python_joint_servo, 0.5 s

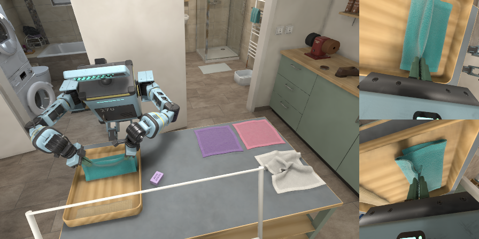R joints 119 25 -75 70 -74 93 -42, 593 -100 97, -17 39 -91, -98 -2 17, 4. L joints 117 24 -70 72 103 -94 -38, 587 89 97, -16 -40 -90, -98 -2 18, 4. Torso joints 337. Base. Camera 1398 269 910, -79 12 -60, 18 98 -4
right.servo_j([2.081, 0.439, -1.302, 1.221, -1.290, 1.624, -0.733])
right.gripper.move(0.004)
left.servo_j([2.037, 0.427, -1.230, 1.260, 1.797, -1.636, -0.656])
left.gripper.move(0.004)
torso.move(0.337)
base.move(0.000, 0.000, 0.000)

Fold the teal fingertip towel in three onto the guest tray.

right.servo_j([2.037, 0.439, -1.308, 1.197, -1.183, 1.685, -0.692])
right.gripper.move(0.000)
left.servo_j([1.981, 0.423, -1.215, 1.232, 1.897, -1.702, -0.622])
left.gripper.move(0.000)
torso.move(0.336)
